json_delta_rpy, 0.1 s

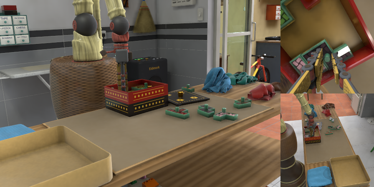R 362 -174 115, -1 0 -100, 59 -81 -1, 19. Base. Camera 1042 -1245 398, -47 85 -24, 88 47 -4

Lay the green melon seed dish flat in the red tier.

{"arm": {"position": {"x": 1.8, "y": -0.1, "z": 11.8}, "grip": 0.21}}
